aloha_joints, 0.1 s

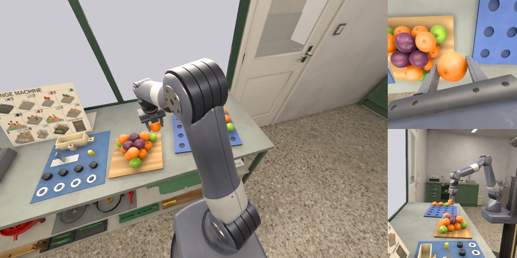R joints -21 34 77 -1 64 11, 532 174 179, 9 1 -100, 17 -99 0, 53. Torso joints 530. Base. Camera 16 131 703, 63 -19 -75, -29 -96 0
[-0.359, 0.600, 1.345, -0.019, 1.110, 0.197, 0.48, 0.530, 0.000, 0.000, 0.000]

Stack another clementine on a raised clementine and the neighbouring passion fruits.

[-0.441, 0.662, 1.227, -0.017, 1.161, 0.233, 0.45, 0.530, 0.000, 0.000, 0.000]
